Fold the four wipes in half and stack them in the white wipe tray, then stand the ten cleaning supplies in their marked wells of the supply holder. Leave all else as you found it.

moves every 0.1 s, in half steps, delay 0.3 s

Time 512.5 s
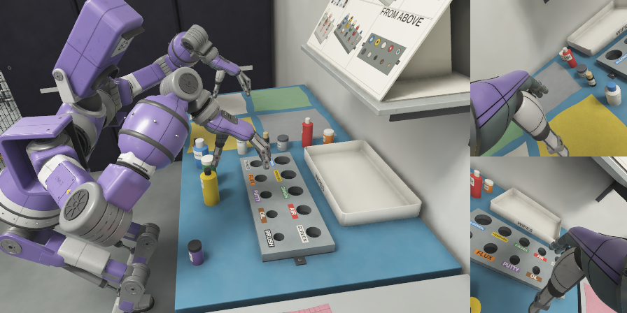C532 R494605416500600500600500501096t515488623i521606624m504606625r487607622e431595363 L487608533500600500400500499096t515512623i521394624m504394625r487393622e423595585

hold
R500494500 L500494500
R498482499e501490503 L500482500e507500493
R497468501e499476504 L498468499e509496489
R500456500e498464506 L497456501e510486485
R500446500e500458507 L499446502501500498500e513478484
R500454500e498462506 L500454500e508476488
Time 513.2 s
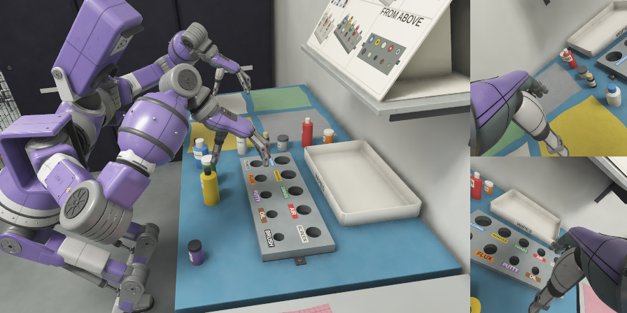C532 R494603416500600500600500501096t515488623i521606624m504606625r487607622e431594363 L487606533500600500400500499096t515512623i521394624m504394625r487393622e424595585

R500458500e498464506 L500458500e505474489
R500458500e497460505 L501458498e505470489
R500452500e495456504 L501454498e505466489
R500456500e496456502 L500456500e504466491
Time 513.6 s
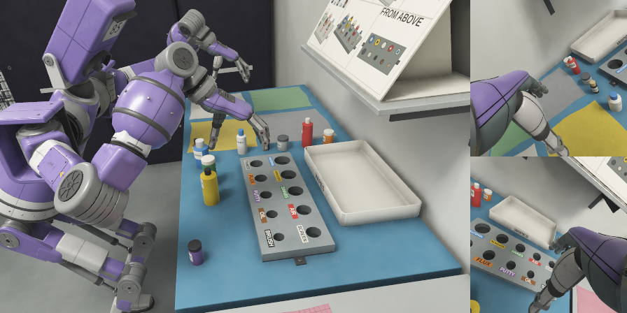C532 R494592416500600500600500501096t515488623i521606624m504606625r487607622e431585365 L487594533501600500400501499096t515512623i521394624m504394625r487393622e426591582

R500464500e496464502 L500464500e503472492
R502464501e498466503 L502464501e504474491
R502464501e496464502 L503462499e505474489
R502466501e494464501 L500466500499500502500e503476488
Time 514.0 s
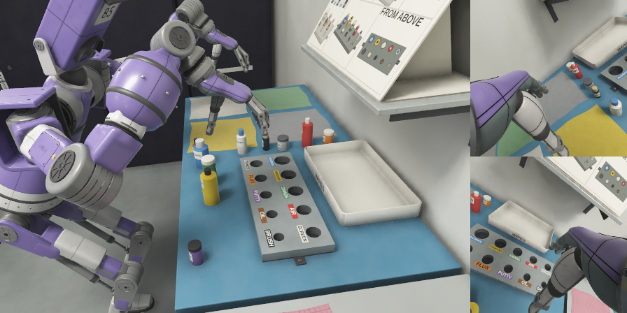C532 R494582416500600500600500501096t515488623i521606624m504606625r487607622e430576366 L487585533501600500400501499096t515512623i521394624m504394625r487393622e427584580

R501480498e494472498 L500480500e501486491
Le503498492
R500502500
L500500500
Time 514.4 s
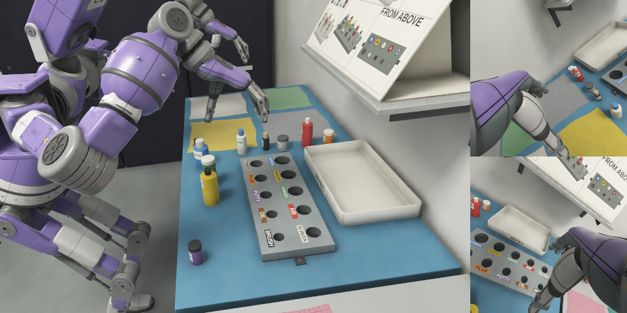C532 R494575416500600500600500501096t515488623i521606624m504606625r487607622e430568366 L487577533500600499400500499096t515512623i521394624m504394625r487393622e427579577

hold
hold
hold
L500500500 B500503501
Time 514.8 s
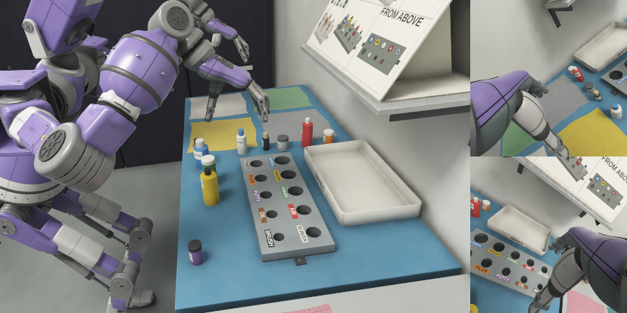C532 R494575416500600500600500501096t515488623i521606624m504606625r487607622e429567366 L487578533500600500400500499096t515512623i521394624m504394625r487393622e428579577

B500508502
B499514503
B498519505
B498524506
B498528507
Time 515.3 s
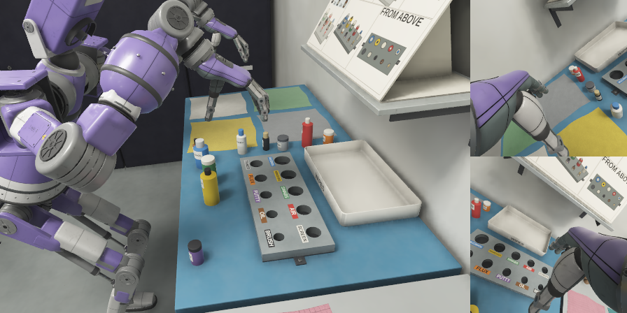C532 R494575417500600500600500501096t515488623i521606624m504606625r487607622e429567368 L487577534500600500400500499096t515512623i521394624m504394625r487393622e427579578

B498531508
B498533509
B498536509
B498537509
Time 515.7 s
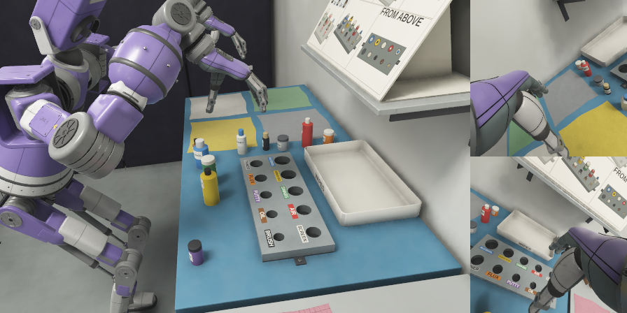C532 R494575429500600500600500503096t515488623i521606624m504606625r487607622e430567379 L485577546500600500400500497096t515512623i521394624m504394625r487393622e425579589

B497537510
B497536510
B498536510
B498534509
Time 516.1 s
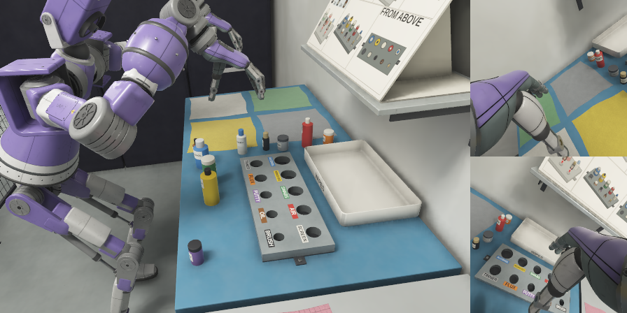C532 R494575448500600500600500506096t515488623i521606624m504606625r487607622e432567396 L482578565500600500400500495096t515512623i521394624m504394625r487393622e420579606

B498530508
B498527507
R499500497 B498523505
B499518504
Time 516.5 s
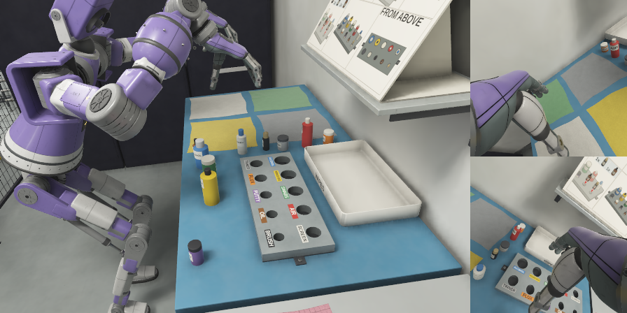C532 R493574468500600500600500509096t515488623i521606624m504606625r487607622e433567413 L478578584500600499400500492096t515512623i521394624m504394625r487393622e415579623

B499514504
B500508503
hold
hold
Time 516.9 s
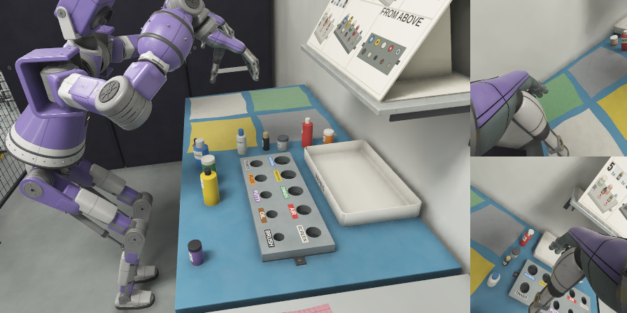C532 R492574480500600500599500510096t515488623i521606624m504606625r487607622e433567424 L475578596500600499400500490096t515512623i521394624m504394625r487393622e412579634

hold
hold
hold
R498502503t500504501i500497501m500496500r500496500 L501502496t500497501i500503501m500504500r500504500
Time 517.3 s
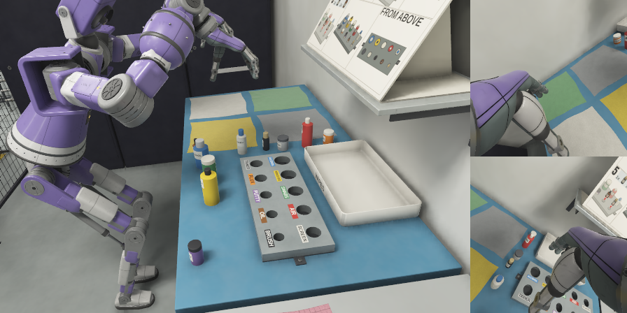C532 R493575482500600500599500511096t515488623i521606624m504606625r487607622e433567427 L475578598500600500401500490096t515512623i521394624m504394625r487393622e411579636

R496506509t500509501i500491501m500491500r500491500 L501504488t500491501i500509501m500509500r500510500e499492502
R492510519t500511501i500489501m500488500r500488500 L498508477t500488501i500511501m500512500r500512500e498486503
R486514529500502500500t500512500i500488500m500488500r500488500 L499512468500502500500t500488500i500512500m500512500r500512500e502484501
R482522538t500512500i500489500m500488500r500488500 L500518457t500489500i500511500m500512500r500512500e502482501
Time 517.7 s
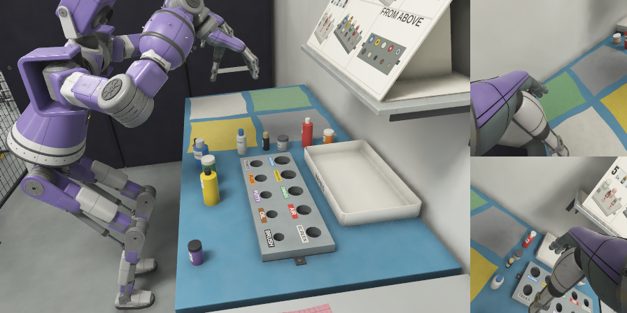C532 R492575483500600500599500511096t515489623i521605624m504606625r487606622e433567427 L475578598500600500401500489096t515512623i521395624m504394625r488394622e411579636

R479528546500502500500t500512500i500489500m500488500r500488500 L500524445500502500500t500488500i500511500m500512500r500512500e507482497
R475534553t500514500i500488500m500488500r500488500 L499530437t500486500i500512500m500512500r500512500e519494486
R472542556500502500500t500513500i500489500m500488500r500488500 L499536432500502500500t500488500i500511500m500512500r500512500e527510477
R474544557500502500500t500503500i500499500m500499500r500495500 L499540432t500497500i500502500m500501500r500505500
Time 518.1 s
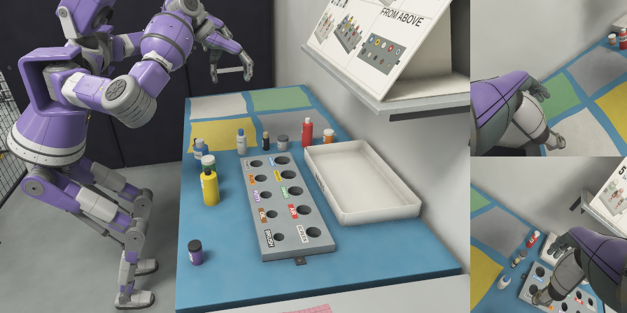C532 R490577487500600500600500510076t515501624i521592625m504593625r488593622e434568429 L475580593500600500400500490076t515499624i521408625m504407625r488407622e411576636

R475546556t501514498i500492499m500496499r500495500 L498544434498502499500t501486498i500508499m500504499r500505500
R477550549499502502500t500501500i500496500m500496500 L498546441500504500500t500499500i500504500m500504500
R477550545i500498500m500499500 L499546447t500498500m500505500
R480552537500502500500t501512498i500492499m500494500 L499550454t500494500i500504500m500502500
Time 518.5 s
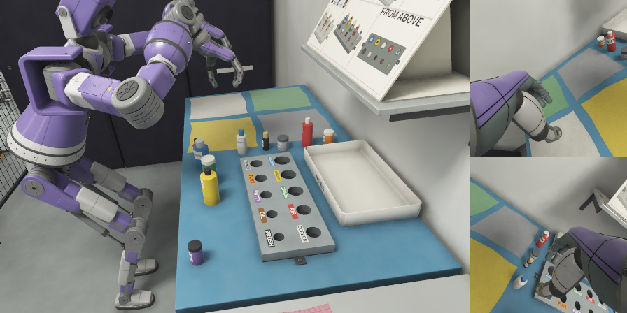C532 R484586500501600500600499508046t515517624i521578626m504578625r488577622e438571433 L474588577500600500400500491047t515484624i521422626m504422625r488423622e416576632

R483554532t500499500i500499500m500499500 L499552461t501479496i500511498m500505499
R487558527502502501500m500498500 L499552468t500501500i500499500m500501500
R490556519 L498554477498502499500
R493558510i500502500 L497556486t499513502m500498501
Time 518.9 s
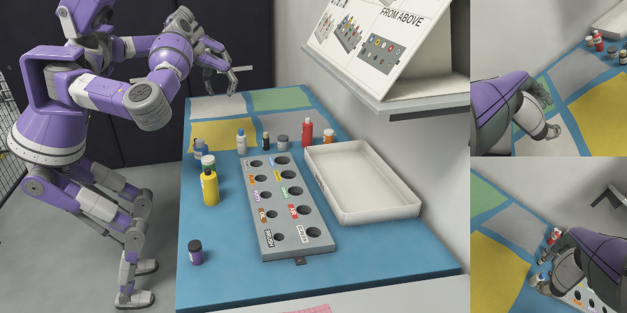C532 R480595509500600499600500507041t515520624i521575625m504576625r488575622e441576439 L474596567500600500400500493040t515480624i521426625m504425625r488425622e421582626

R494560506 L497556493e488524504
R496560502 L497560498m500499500e486522507
R498562499 L497562501
R498566499 L497566501
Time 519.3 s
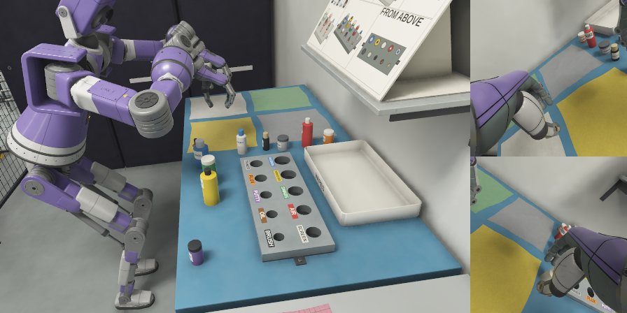C532 R477609514500600500600500506038t515520624i521573625m504574625r488575622e441582440 L474609561500600500400500494037t515479624i521426625m504427625r488425622e421588624

R498566499 L497566501
R498564499 L497564501
R498556499 L500556500
R498544499 L500544500
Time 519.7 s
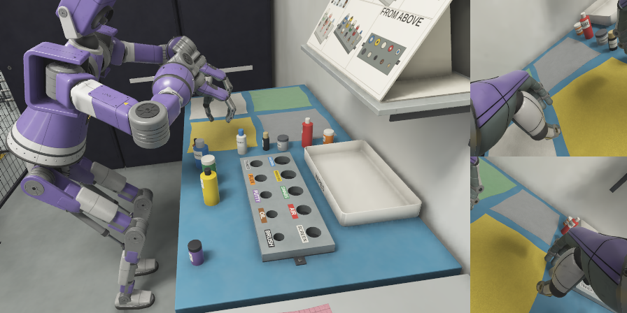C532 R476622514500600500600500506039t515520624i521574625m504574625r488575622e439589439 L473622560500600500400500494039t515480624i521426625m504426625r488425622e418594626

R500534500 L500536500
R500524500 L500524500
R500514500 L500514500
R500506500 L500506500
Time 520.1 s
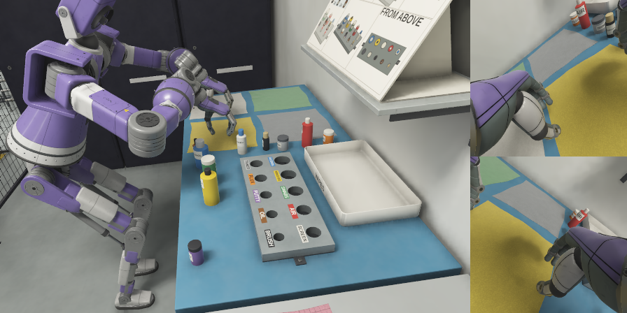C532 R476634514500600500600500506039t515520624i521574625m504574625r488575622e436594438 L473634560500600500400500494040t515480624i521426625m504426625r488425622e414600626

hold
hold
hold
R500506500 L500506500
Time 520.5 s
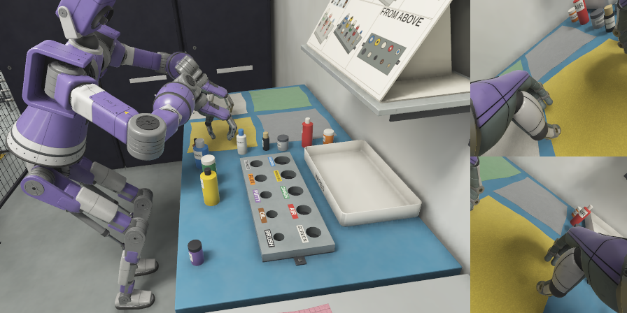C532 R476638514500600500600500506039t515520624i521574625m504574625r488575622e435596438 L473638560500600500400500494040t515480624i521426625m504426625r488425622e413602626

R500512500 L500512500502500501500
R501518498 L500518500
R501522498 L498522499
R501522498 L498522499
R500516500499500497500 L501516498
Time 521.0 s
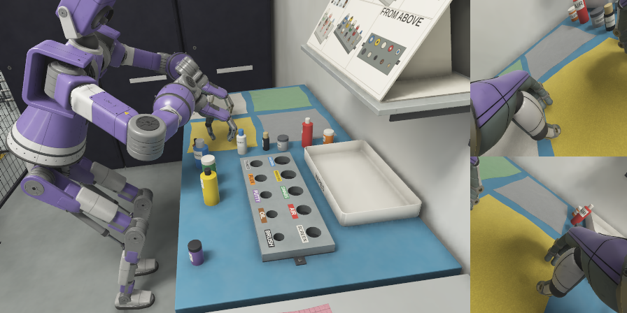C532 R476639514500600500600500506039t515520624i521574625m504574625r488575622e435596438 L473639560500600500400500494040t515480624i521426625m504426625r488425622e413602626

R500508500 L501508498
R500502500500500500500
L500500500
hold
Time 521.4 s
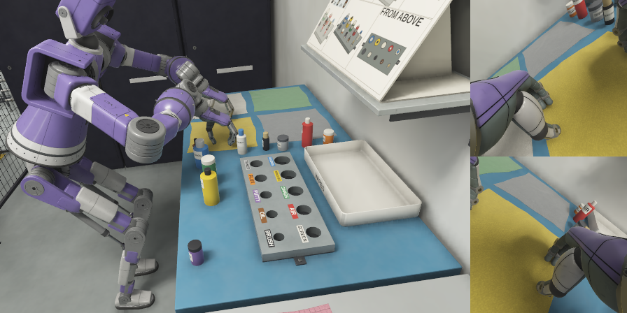C532 R476643514500600500600500506039t515520624i521574625m504574625r488575622e434598438 L473643560500600500400500494040t515480624i521426625m504426625r488425622e412604625

hold
R500504500 L500502500
R500506500 L500506500
R500508500 L500508500
R500506500 L500506500
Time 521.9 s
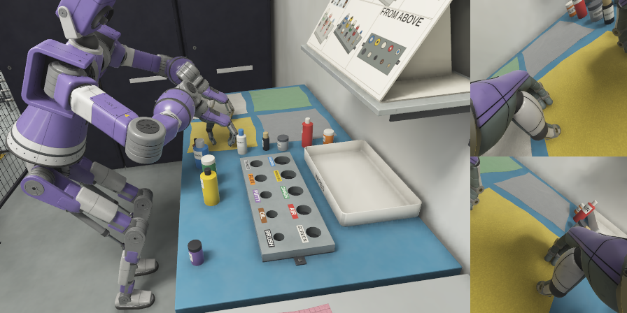C532 R476644514500600500600500506039t515520624i521574625m504574625r488575622e434598438 L473644560500600500400500494040t515480624i521426625m504426625r488425622e412604625

R500506500 L500506500
R500508500 L500508500499500502500
R500510500
hold
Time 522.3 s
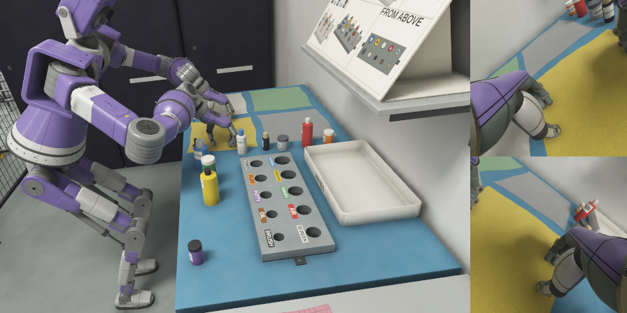C532 R476645514500600500600500506039t515520624i521574625m504574625r488575622e434599438 L473645560500600500400500494039t515480624i521426625m504426625r488425622e412605625

R500508500
Rt500500501
Rm500501501
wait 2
Lm500500501
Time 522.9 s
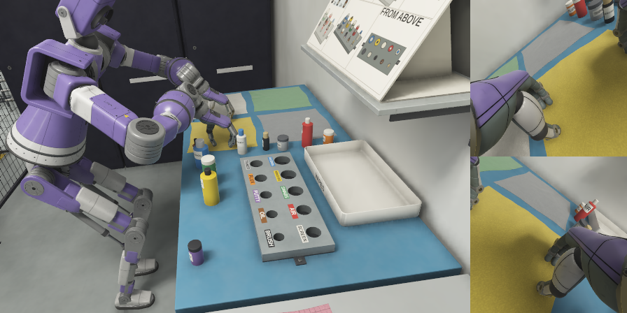C532 R476645514500600500600500506039t515519624i521574625m504574625r488575622e434599438 L473645560500600500400500494040t515481624i521426625m504426625r488425622e412605625

Rt500504500i500498500m500497500r500497500 Lt500497500i500502500m500502500r500503500
R498508499t500506500i500496500m500495500r500495500 Lt500495500i500505500m500505500r500505500
R498506499i500496500r500495500 Lr500505500
Rt500507499i500496500m500494499r500495500 Lt500494500i500505500m500505500r500505500
Rt500507499i500496500m500494499r500495500 Lt500494500i500501500m500505500r500505500
Rt500502499i500496500m500495500r500495500 Lm500505500r500505500
Ri500496500m500496500r500495500 Lt500493499m500505500r500505500
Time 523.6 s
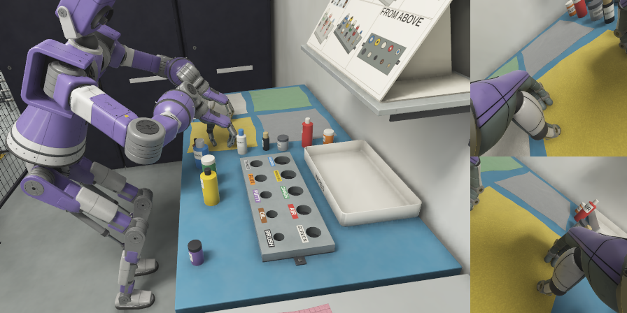C532 R476645514500600500600500506034t515521625i521571625m504570626r488571622e434599438 L473645560500600500400500494037t515480625i521427626m504429625r488429622e412605625

Ri500496500m500496500r500495500 Lt500498499m500505500r500505500
R503506499t500501500i500495500m500495500r500495500 L500508500m500505500r500505500
Ri500495500r500495500 Lm500505500r500505500
R500508500i500495500m500496500r500495500 Lm500505500r500505500
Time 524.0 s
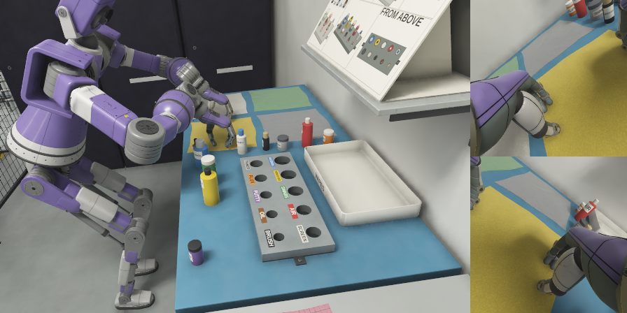C532 R476645514500600500600500506029t515521624i521566625m504564625r488565622e434599438 L473645560500600500400500494032t515478625i521426626m504435625r488435622e412605625

Ri500494500m500495500r500495500 Lm500505500r500505500
Ri500493500m500495500r500494500 L497508501m500505500r500505500
Ri500498499m500495500r500494500 Lt501493499i500505499m500502499r500497500
R496508499m500495500r500494500 Lt502479494i500513497m500506497r500496500
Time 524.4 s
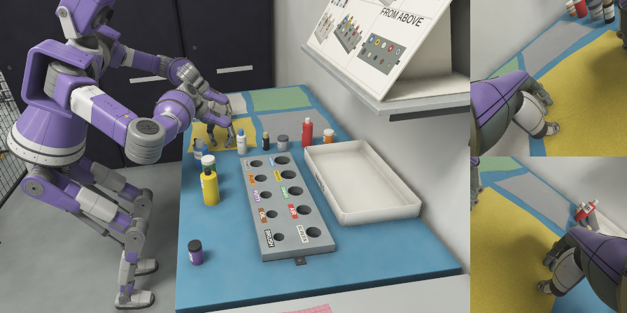C532 R476645514501600500600499506026t514520625i521563626m504559625r488559622e434599438 L474645560500600500400500494027t515476624i521427626m504440625r488441622e412605625

Rm500495500r500494500 Lt500499501i500503500m500501500r500503500
Rm500495500 Lt499500502i500502501m500499501r500505500
Rm500495500 Lt499504503i500497501m500497501r500506500
Rt501516497i500492498m501496498r500502499 Lt500497501r500506500
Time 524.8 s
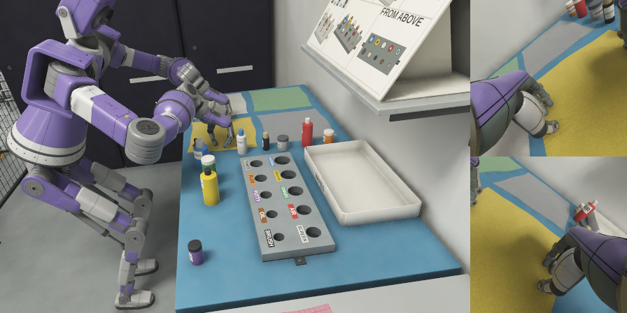C532 R477645514501600500600499506020t515522624i521562626m504553625r488552622e434599438 L474645560500600500400500494017t516469623i521433625m504442625r488442622e412605625

Rt503530491i499485495m501492495 Lt500496500r500506500
Rt505539484i499479491m501489493r500502500 Lt500495500
Ri499484493m501490495r500499500 Lt500495500
R500502500t499491505i500503503m500501503r500497500 Lt500494500
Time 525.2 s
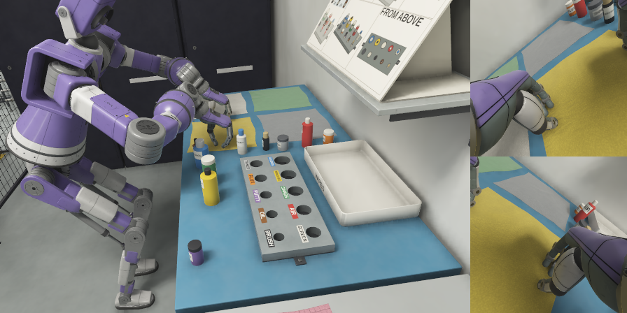C532 R477645514501600500600499506015t515525624i521560625m504550626r488548622e434599438 L473645560500600500400500494014t515467624i521433625m504442625r487448622e412605625

R502500501t499492506r500497500 L502502501t500493499
R503502499t499494505i500501502m500504503 L502502501t500492499i500499500
Rt499501502i500498501 Lt500492499
Rt499504500i500496500
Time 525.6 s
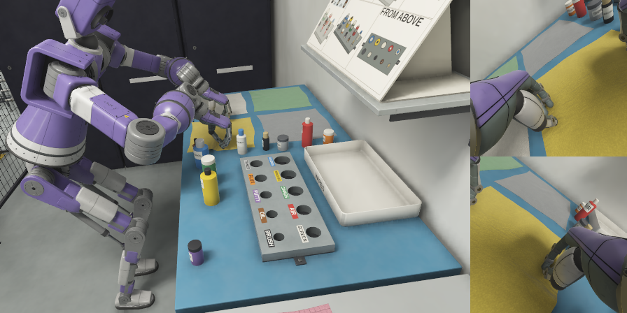C532 R476646514500600500600500506000t516544620i521552623m504542622r487549621e434599438 L473645560499600500400499494013t515465625i521432625m504442625r488453622e412605625

Rt499505500i500495499 Lt500495500
Rt499506500i500495499 Lt500496500
R501506498t499501500i500503500m500508501r500508500 L502500501t500497500i500499500m500499500r500499500
R501500498t499494499i500508500m500511501r500510500 L502494501t500512502i500491502m500488502r498485504
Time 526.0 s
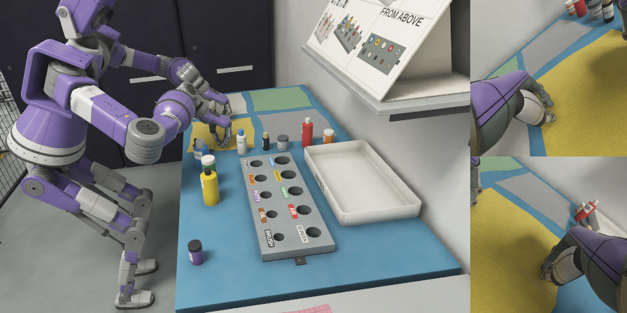C532 R476645514500600500600500506000t516539625i521552626m504546625r487547622e434599438 L473645560499600500400499494006t515457625i521431625m504442625r488453622e412605625

R501494498498502499500t499486498i500513500m500517500r500514500 L501488498499502497500t500537502i500480502m500474503r497464504
R501488498t500480498i500517500m500518500r500514500 L501486498t501545501i500470500m500463501r498454501
R500484500500502500500t500481499i500519500m500518499r500516500 L500486500501502498500t500541497r500461497
R500490500t500482500i500519500m500518500r500517500 Li500486498m500481498r503478496
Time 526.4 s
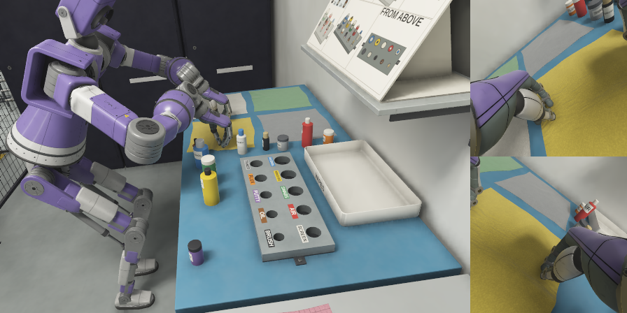C532 R476645514500600500600500506000t515540625i521553626m504552626r487552621e434599438 L473644560499600500400499494008t515456625i521429626m504439626r487450623e412604625

Rt500483501i500519500m500517500r500520500 L500496500i500496499m500491498r502489497
R499500502t500482501i500518500m500519500r500523500
Rt500482501i500518500m500519500r500522500 Lt500502500
R497500501t500485500i500515500m500517500
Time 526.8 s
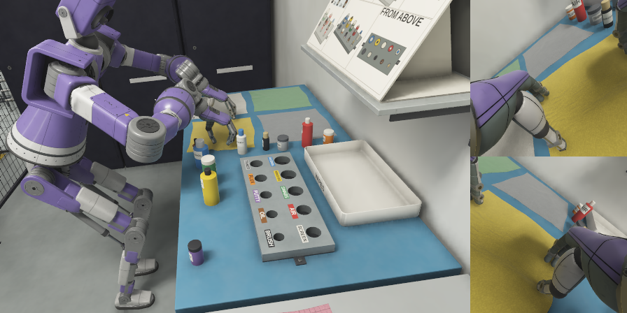C532 R476642514500600500600500505042t515518624i521575626m504574625r487571622e435598438 L473642560501600500400501495088t515504625i521399626m504403627r486402623e412604625

R496500502t500490499r500510500 L501500503
hold
R496500502i500501500
hold
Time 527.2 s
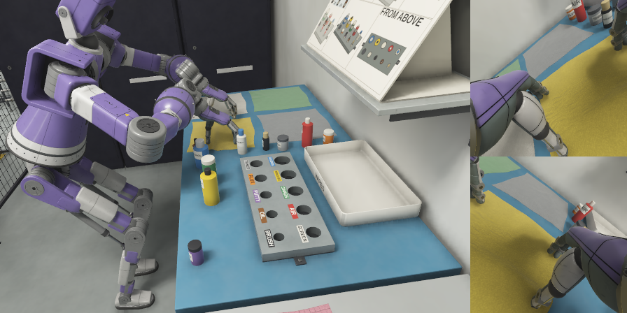C532 R476642514500600500600500505087t515496625i521598626m504597626r487597622e435598438 L473642560501600500400501495096t515509624i521398625m504398625r487397622e412603625

R496500502
hold
hold
L502500501
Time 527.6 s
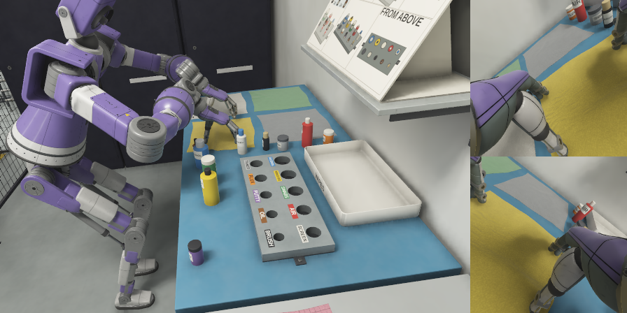C532 R475642514500600500600500505096t515491624i521602625m504602626r487602622e435598439 L473641560501600500400501495096t515509624i521398625m504398625r487397622e412603626

hold
hold
R500502500 L500502500
L500504500
R500504500
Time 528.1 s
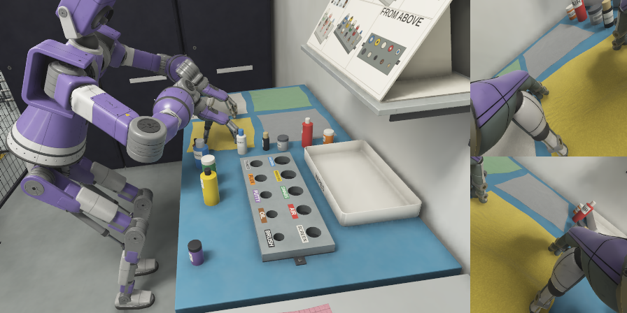C532 R475642514500600500600500505096t515491624i521602625m504602626r487602622e435598439 L473641560501600500400501495096t515509624i521398625m504398625r487397622e412603626

R500504500 L500504500
R500504500 L500504500
R500504500501500498500 L500506500
R500504500
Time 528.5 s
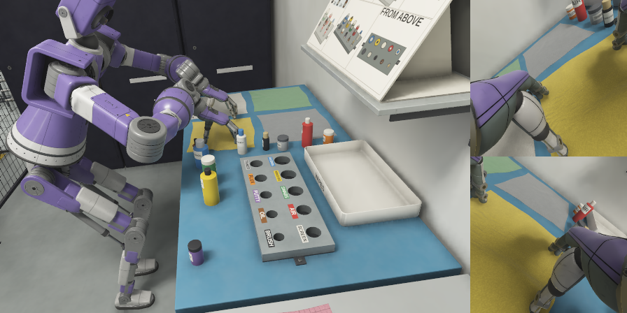C532 R475643514500600500600500505096t515491624i521602625m504602626r487602622e435598439 L473642560501600500400501495096t515509624i521398625m504398625r487397622e412604626

R498504499 L498504499
R500504500 L500504500
R500504500 L500504500
R500504500
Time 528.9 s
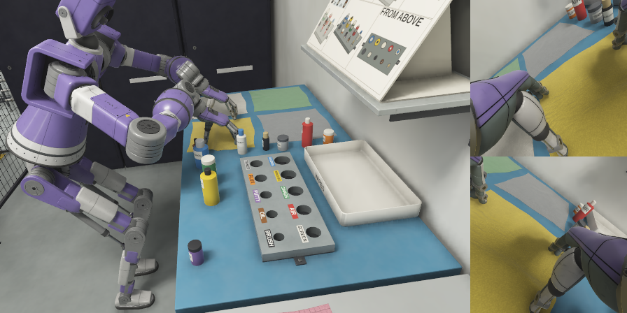C532 R475644514501600500600499505096t515491624i521602625m504602626r487602622e434599439 L474643560501600500400501495096t515509624i521398625m504398625r487397622e412604625

L500502500
hold
hold
hold
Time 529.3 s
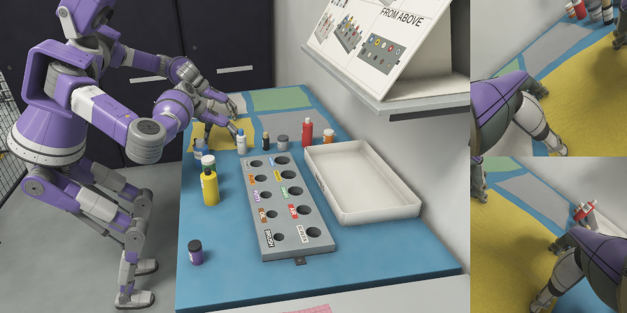C532 R475644514501600500600499505096t515491624i521602625m504602626r487602622e434599438 L473644560501600500400501495096t515509624i521398625m504398625r487397622e412604625

R500502500 L500502500
R500504500 L500506500
R500508500 L500508500
R500508500 L500508500
R500510500 L500506500
Rm501501500 L500508500
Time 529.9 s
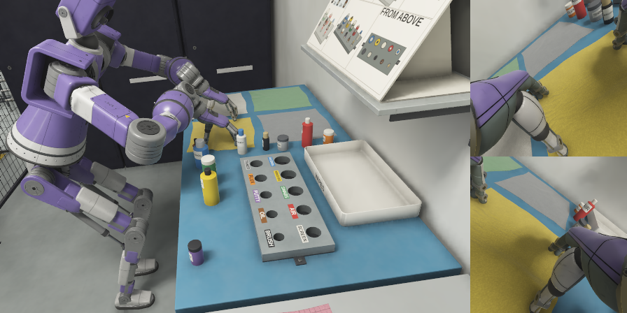C532 R475645514501600500600499505096t515491624i521602625m504602626r487602622e434599438 L473644560501600500400501495096t515509624i521398625m504398625r487397622e411605625

Rt501501500 L500510500
R500508500499500502500
Rm501501500
Rt501502501 L500508500t501499500m501499500
